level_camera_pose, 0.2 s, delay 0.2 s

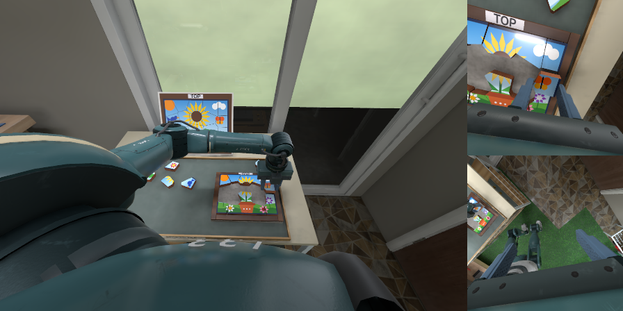R 444 88 34, 0 100 0, 85 0 -53, 110. L 135 533 353, 0 100 -1, 100 0 -2, 43. Base. Head 32 46. Camera 1369, 0 72 70, 100 0 0
R611522259500600500585500447110 L534633338500600499600500498043 B500500500 E500500

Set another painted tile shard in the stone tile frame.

L533634338500600500600500498033
